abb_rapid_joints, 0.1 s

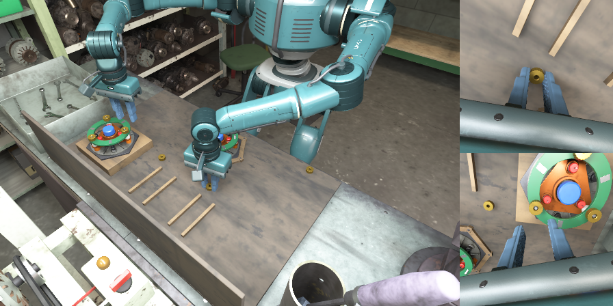R joints 91 48 -91 85 -89 90 -155, 523 -277 137, 0 0 -100, 22 -97 0, 33. L joints 85 6 -104 61 -88 75 -117, 540 12 30, 0 0 -100, 12 -99 0, 20. Torso joints 368. Base. Camera 933 313 650, -60 -36 -71, -52 86 0
T_ROB_R: MoveAbsJ [91.1,47.7,-91.3,85.3,-89.2,89.6,-155.3], vmax, fine, tool0;
T_ROB_R: g_MoveTo 32.9;
T_ROB_L: MoveAbsJ [85.3,5.7,-103.7,61.1,-87.5,75.2,-117.2], vmax, fine, tool0;
T_ROB_L: g_MoveTo 19.9;
Set_torso [368.4];
Set_base [0.0,0.0,0.0];

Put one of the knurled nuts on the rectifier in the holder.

T_ROB_L: MoveAbsJ [85.3,5.6,-103.7,60.9,-87.5,75.3,-117.0], vmax, fine, tool0;
T_ROB_L: g_MoveTo 0.0;
Set_base [-0.1,0.0,0.0];
